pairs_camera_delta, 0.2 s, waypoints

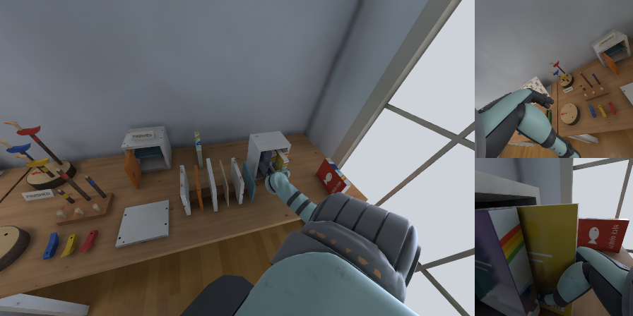R 206 73 814, -23 0 97, 96 -14 23, 37, tips 13 14 104, 18 64 105, 3 64 106. L -531 95 137, -5 74 68, 71 50 -50, 81, tips 13 10 103, 18 -89 104, 3 -90 105. Base. Head -45 40. Camera 1431, 5 -73 -68

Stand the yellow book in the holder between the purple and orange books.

R: position x=+0 y=+4 z=+4 rotation rx=-7.8 ry=+1.1 rz=-1.8 grip=+1 thumb thumb_x=+0 thumb_y=-1 thumb_z=+0 index index_x=+0 index_y=+0 index_z=+0 middle middle_x=+0 middle_y=+0 middle_z=+0 | L: position x=+0 y=+0 z=+0 | base forward=+0 left=+0 turn_left=+0.0
